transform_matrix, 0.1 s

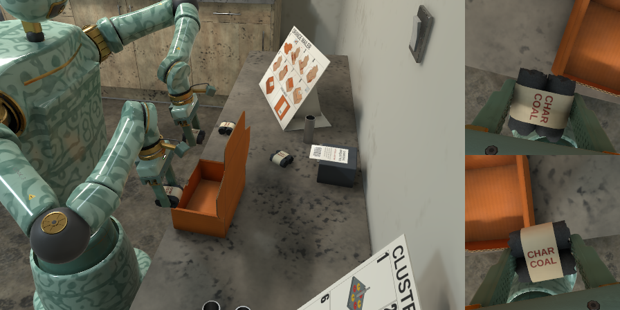R 419 -131 151, 21 0 -98, 2 -100 0, 59. L 417 139 145, 20 0 -98, 0 -100 0, 58. Base. Camera 694 -790 758, -14 80 -58, 99 16 -2
right matrix: 0.978 0.021 0.207 0.419 0.021 -1.000 0.005 -0.131 0.207 0.000 -0.978 0.151; gripper: 0.059
left matrix: 0.979 -0.004 0.204 0.417 -0.005 -1.000 0.003 0.139 0.204 -0.004 -0.979 0.145; gripper: 0.058
base: 0.000 0.000 0.000

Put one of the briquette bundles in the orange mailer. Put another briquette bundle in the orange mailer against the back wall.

right matrix: 0.978 -0.001 0.207 0.433 -0.001 -1.000 0.000 -0.127 0.207 0.000 -0.978 0.147; gripper: 0.048
left matrix: 0.979 -0.022 0.204 0.441 -0.022 -1.000 -0.001 0.118 0.204 -0.003 -0.979 0.138; gripper: 0.048
